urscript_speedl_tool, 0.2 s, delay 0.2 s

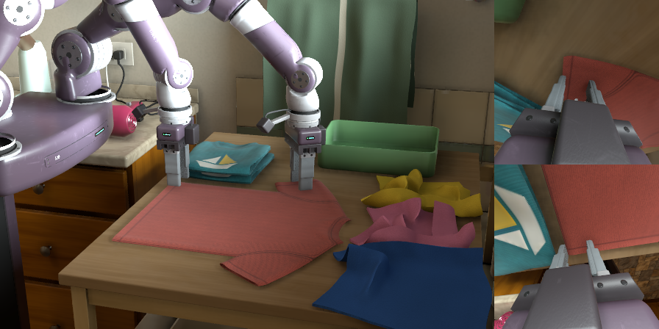R -151 548 1431, 0 100 1, -28 1 -96, 38. L 109 554 1419, -1 100 0, 25 0 -97, 42. Base. Camera 1383, 0 34 94, 100 1 0

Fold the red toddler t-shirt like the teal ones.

speedl(in_tool([0.000, 0.000, 0.000, 0.00, 0.00, 0.00]), a=5) # right
rq_move(152) # right
speedl(in_tool([-0.002, 0.000, -0.003, 0.00, 0.00, 0.00]), a=5) # left
rq_move(141) # left
set_base([0.000, 0.000, 0.00])
